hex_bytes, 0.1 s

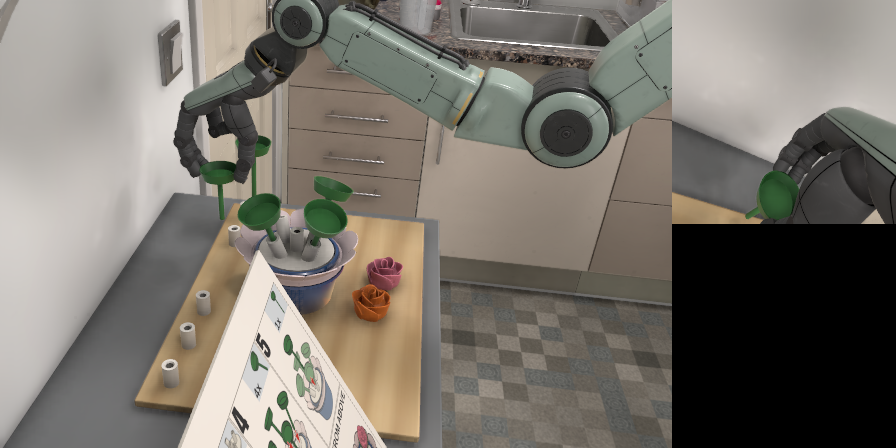R -148 456 883, 0 100 -1, -93 1 36, 48, tips 19 21 148, 31 88 150, 8 89 150, -13 50 69. Camera 603, 3 52 85, 100 -5 0

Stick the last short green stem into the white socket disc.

826753768892836873B73800800800800800800800800800800800800
